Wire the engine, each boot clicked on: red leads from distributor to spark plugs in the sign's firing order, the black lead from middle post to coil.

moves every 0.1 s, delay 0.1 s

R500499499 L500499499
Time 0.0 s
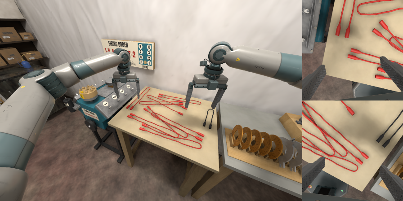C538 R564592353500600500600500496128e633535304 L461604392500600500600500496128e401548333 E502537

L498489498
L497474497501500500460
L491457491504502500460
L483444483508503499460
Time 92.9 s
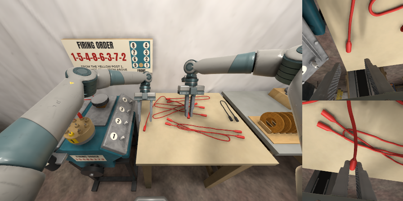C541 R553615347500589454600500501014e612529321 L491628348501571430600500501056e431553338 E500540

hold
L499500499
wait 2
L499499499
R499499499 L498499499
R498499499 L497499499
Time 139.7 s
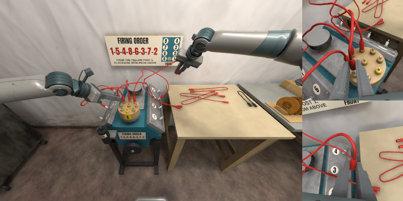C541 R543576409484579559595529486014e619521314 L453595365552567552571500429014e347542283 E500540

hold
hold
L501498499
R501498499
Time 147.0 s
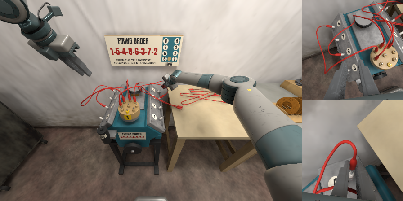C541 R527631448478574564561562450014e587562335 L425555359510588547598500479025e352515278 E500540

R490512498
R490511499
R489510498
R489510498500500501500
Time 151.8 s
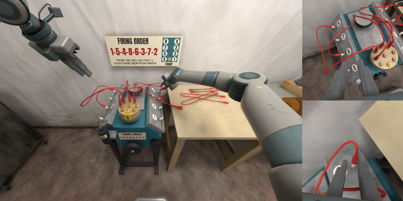C541 R526620438476575562561561449025e598550331 L425555359510588547598500479025e352516278 E500540

R517420462498495497500e533453480
R523426454496490494500e535454476
R528434446495485490500
R535443438494481487500
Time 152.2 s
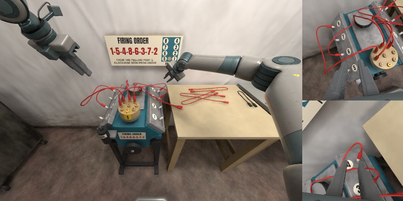C541 R532596426476577560566558452025e609535324 L425555359510588547598500479025e353515278 E500540

R539451433493477484500
R542457429494475482500e539470464
R543460427495474481531 L501499499500500500531
R544461427497474480500
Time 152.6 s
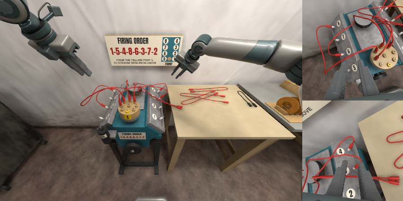C541 R542582409476583551581546464025e619527316 L425555359510588547598500479025e352515278 E500540

R545462427498475480500
R546462428500475480500e536481455
R546462429502475480500e536484453
R544463431503476481500e535488452
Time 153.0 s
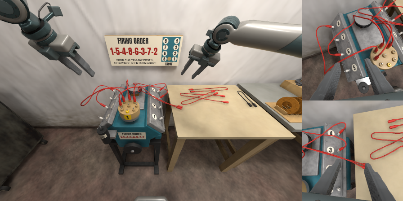C541 R557569385483588544597524490056e635519298 L425555359510588546598500479056e352515278 E500540

R542464435504478482500e533493453
R536469443504481485500e528497458
R530474454504484488500e523499464
R519483469503489492500
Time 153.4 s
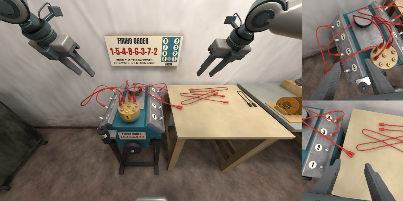C541 R570558366489588545599506513056e645517284 L425555360510588546598500479056e352515279 E500540

R511490483
hold
hold
hold
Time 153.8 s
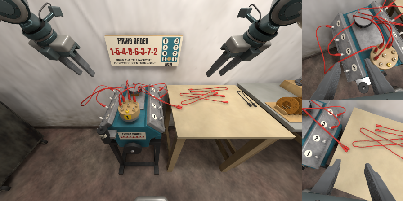C541 R573555360490588547598500521056e647517281 L425555360510588546598500479056e352515279 E500540

hold
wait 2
L499499498
hold
hold
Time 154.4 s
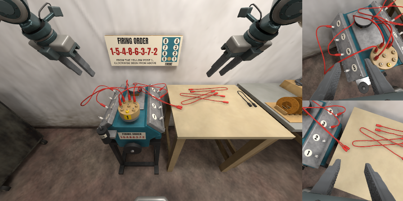C541 R573555360490588546598500521056e647517281 L425555360510588546598500479056e352515278 E500540

L499499498
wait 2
R487505509500495500500
R474511520501489500500
R458518533501482500500
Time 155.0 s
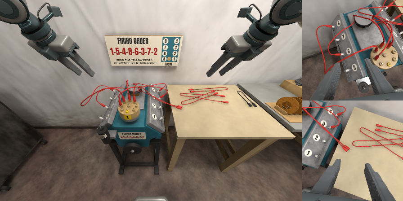C541 R572556361489588546597500523056e645517283 L425555359510588546598500479056e352516278 E500540

R447523542501477501500
R441526547502474501500e468509548
R437528549502472501466e463511551
R436528549503472501500e460513551
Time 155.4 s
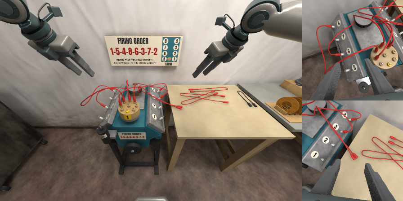C541 R559562372480588543591500542056e639519293 L425555359510588546598500479056e352515278 E500540

R436528549502471502500
R436528549502471502500
R437528549502472502500
R437529549502472502500
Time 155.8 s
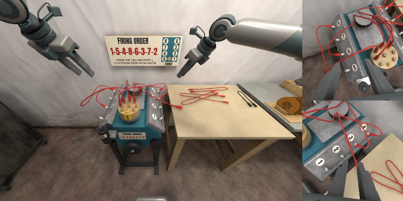C541 R537572389465587534571501570022e622525313 L425555359510588546598500479056e352515278 E500540

R437529548502472502500e436531549
R437532547502473502500e430533546
R439535544502475502500e426535542
R441542540502478502500e424539537
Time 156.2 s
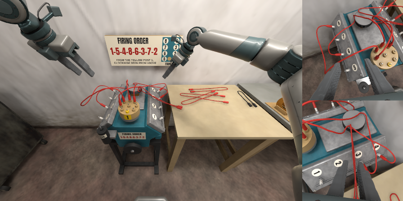C541 R517582405455586523547501588022e602535328 L425555359510588546598500479056e352515278 E500540

R446547534502482502500e426539531
R454550526502487502500
R463548518502491501500
R473542512
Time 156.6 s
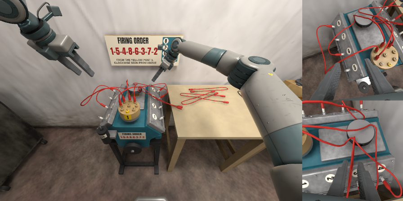C541 R501596415450585514529501596022e582546336 L425555359510588546598500479056e353515278 E500540

R481535507
R488523504
R494513501
hold
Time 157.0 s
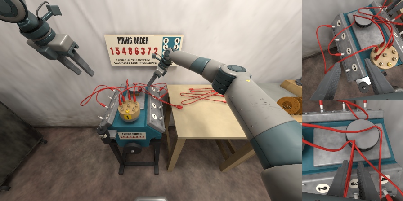C541 R495606418449585513526500597022e576551337 L425554359510588546598500479056e353515278 E500540

hold
hold
hold
hold
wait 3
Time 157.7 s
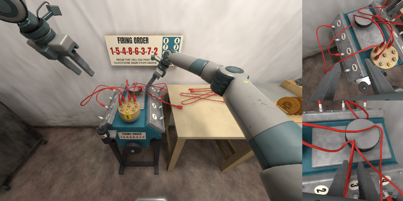C541 R494608418449585514526500597022e576552337 L425554359510588546598500479056e353515278 E500540

R496509497500499501500
R491519496
R486527497
R485527500e482514502
R487522501e481511502
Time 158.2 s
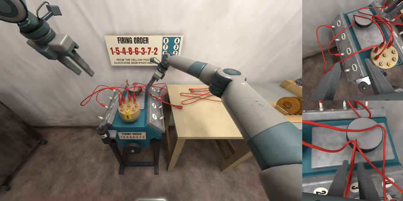C541 R491613418448585513525500597022e573556338 L425554359510588546598500479056e352515278 E500540

R490517501e481510503
R493511500
R496507500
hold
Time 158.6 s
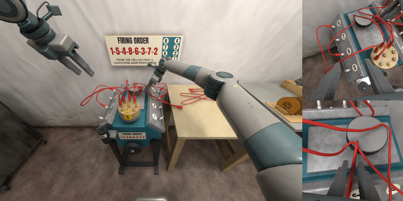C541 R488619418448585513525500597022e570558338 L425555359510588546598500479056e353515278 E500540

R500501499
hold
R501499498500500500478
hold
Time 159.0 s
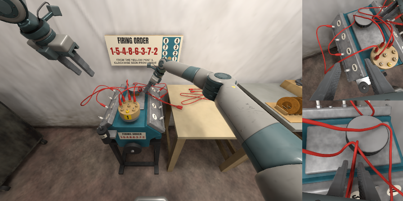C541 R487620419448585513525500597021e569559338 L425555359510588546598500479056e353515278 E500540

hold
hold
R500497499
R498490499
R495480499501500501500
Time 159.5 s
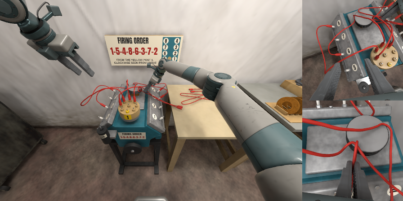C541 R487620419448585513525500597005e569559338 L425555359510588546598500479056e352515278 E500540

R490469500501500503500
R485460500501500504500
R481455500501500505500
R477454499502500506500
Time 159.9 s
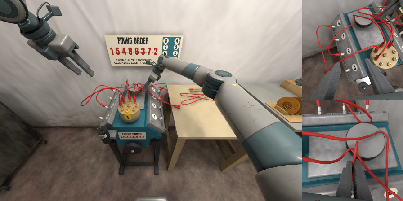C541 R484613419447584514525500597005e568556338 L425555359510588546598500479056e352515278 E500540

R474455498502500507500e486482500
R472455497502500508500
R470455496502500509500
R469455496502500509500
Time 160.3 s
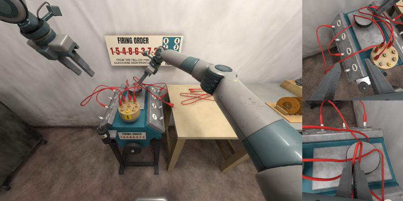C541 R475598419441579515525500597005e564549338 L425555359510588546598500479056e353515278 E500540

R470454495503500510500
R472454495503500510500
R474452494503500510500
R476451493503500510500
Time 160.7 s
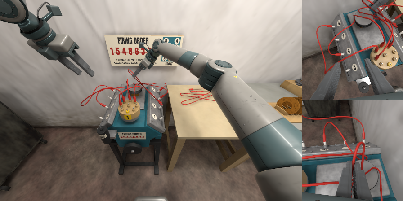C541 R467586418434573517525500597005e562546338 L425555359510588546598500479056e353515278 E500540

R478450493503500510500e495486498
R479450492503500511500
R481451492503500511500
R483453492502500510500
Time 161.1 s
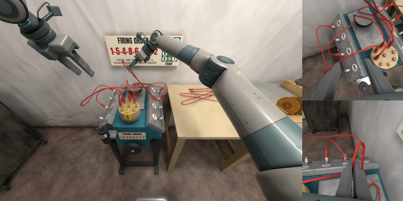C541 R459571416427565519525500597005e561542338 L425555359510588546598500479056e353515278 E500540

R487460493502500509500
R489466494502500507500
R494478495501500505500
hold
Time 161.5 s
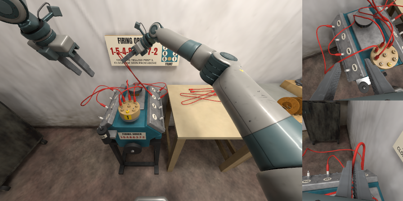C541 R454557415421557521526500597005e562539337 L425555359510588546598500479056e353515278 E500540

hold
R501497498
hold
hold
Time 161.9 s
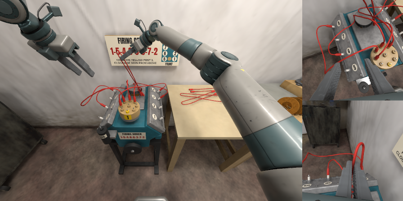C541 R453555414420556521525501597005e562539337 L425555359510588546598500479056e353515278 E500540

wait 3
R501498498
hold
hold
R501488497
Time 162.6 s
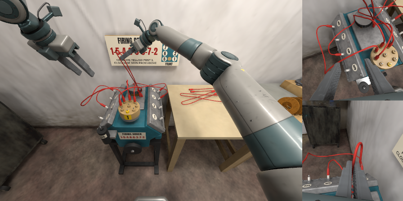C541 R453555414420556521525501597005e562539337 L425555359510588546598500479056e353515278 E500540

R501477495501500501500e496487498
R502463493e495479496
R503455491501500502500e496476495
R504450489501500502500
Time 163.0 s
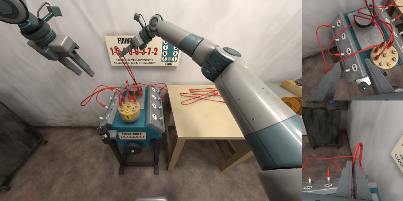C541 R453546413419555521526500597005e562533336 L425555359510588546598500479056e353515278 E500540

R505447488501500502500
R507446487501500502500
R509446485501500502500
R511447483501500502500
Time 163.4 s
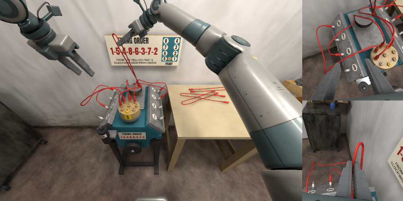C541 R455530410418553522526500597005e562525334 L425555359510588546598500479056e353515278 E500540

R512448482501500502500e506474491
R512451482501500502500e507475490
R512455483
R511463484500500502500
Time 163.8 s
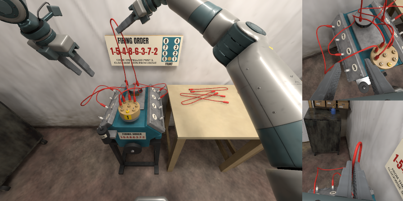C541 R458515405417551523526499597005e565517331 L425555359510588546598500479056e353515278 E500540

R509470487
R507481491
R504489494
hold
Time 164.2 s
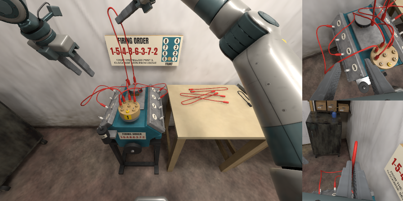C541 R460508402417550522526500597005e566514330 L425555359510588546598500479056e353515278 E500540

hold
hold
hold
hold
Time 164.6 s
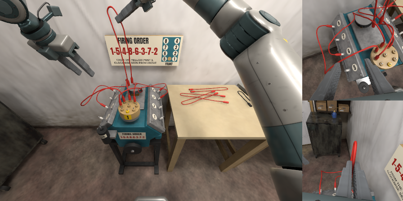C541 R460508402417550522526500597005e566513330 L425555359510588546598500479056e353515278 E500540

hold
hold
hold
hold
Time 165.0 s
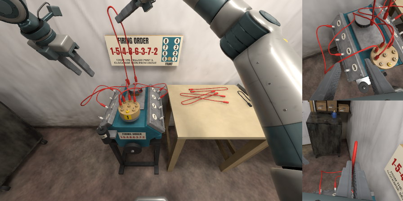C541 R460508402417550522526500597005e566513330 L425555359510588546598500479056e353515278 E500540

hold
hold
B501499497
B505496489
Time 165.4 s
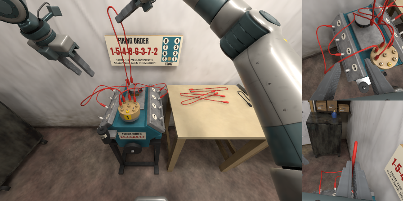C541 R460508402417550522526500597005e567514330 L425555359510588546598500479056e353515278 E500540

B512491476
B519486462
B524482450
B529477440
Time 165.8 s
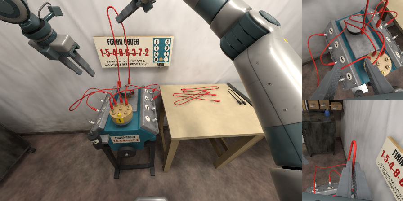C541 R461508402417551523526499597005e564514331 L426555360511588547598499479056e352515275 E500540

B532474431
R502497496 B534472425
B535471422
B536470422
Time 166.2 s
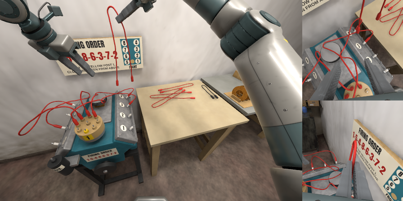C541 R461508402417550522526500597005e567514330 L426555359510588546598500479056e353515278 E500540

B535471425
B533473429
B529476436
B525480446
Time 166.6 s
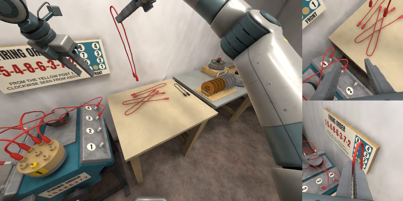C541 R460508401416550522526500597005e566513329 L425555359510588546598500479056e352515277 E500540

B520485458
B514490471
B507495484
hold
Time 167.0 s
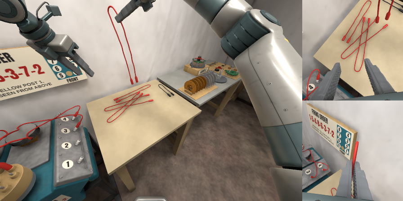C541 R460508401416550522526500597005e566513329 L425555358510588546598500479056e351515277 E500540

hold
hold
hold
hold
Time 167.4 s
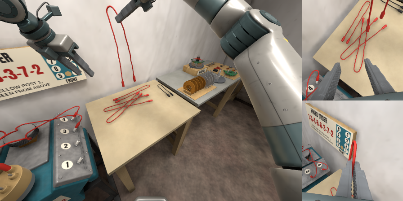C541 R460507402417550522526500597005e567513330 L425555359510588547598500479056e353515278 E500540

hold
hold
hold
hold
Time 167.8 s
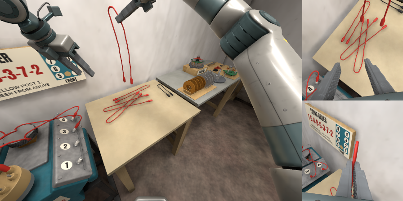C541 R460508402417550522526500597005e566514330 L425555359510588546598500479056e352515278 E500540

hold
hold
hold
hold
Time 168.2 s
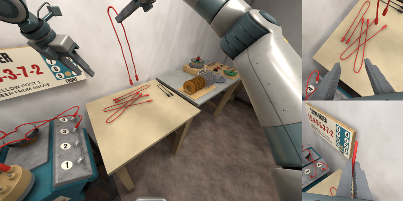C541 R460508402417550522526500597005e566514330 L425555359510588546598500479056e353515278 E500540

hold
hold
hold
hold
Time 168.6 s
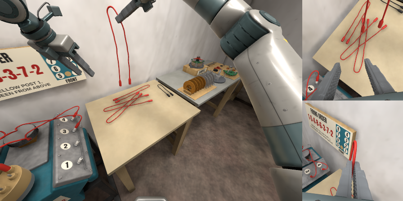C541 R460508402417550522526500597005e566514330 L425555359510588546598500479056e353515278 E500540

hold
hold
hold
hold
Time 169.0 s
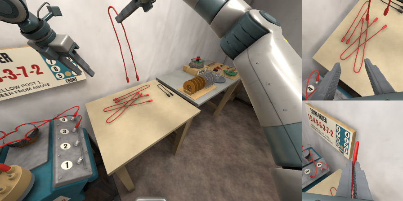C541 R460508402417550522526500597005e566514330 L425555359510588546598500479056e353515278 E500540

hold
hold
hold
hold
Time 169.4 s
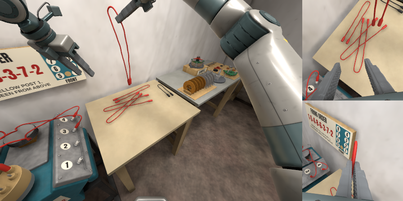C541 R460508402417550522526500597005e566514330 L425555359510588546598500479056e353515278 E500540

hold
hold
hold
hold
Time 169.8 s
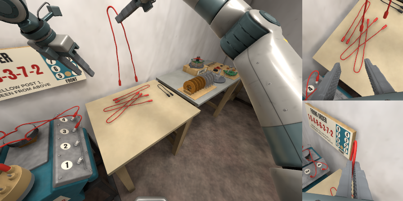C541 R460508402417550522526500597005e566514330 L425555359510588546598500479056e353515278 E500540

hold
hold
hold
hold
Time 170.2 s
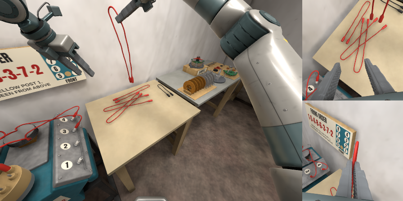C541 R460508402417550522526500597005e566514330 L425555359510588546598500479056e353515278 E500540

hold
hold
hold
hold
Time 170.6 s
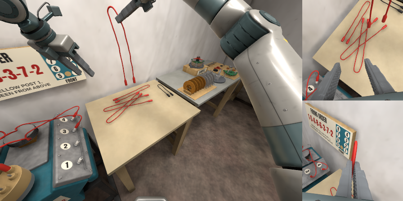C541 R460508402417550522526500597005e566514330 L425555359510588546598500479056e353515278 E500540

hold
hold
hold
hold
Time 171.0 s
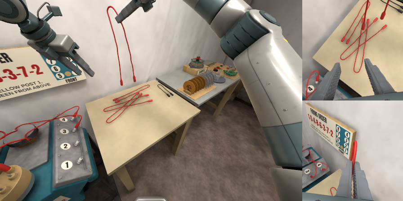C541 R460508402417550522526500597005e566514330 L425555359510588546598500479056e353515278 E500540

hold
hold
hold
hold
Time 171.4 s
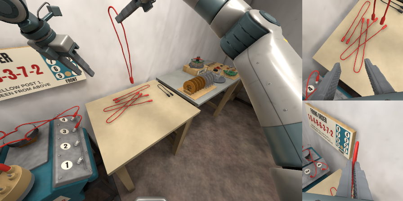C541 R460508402417550522526500597005e566514330 L425555359510588546598500479056e353515278 E500540

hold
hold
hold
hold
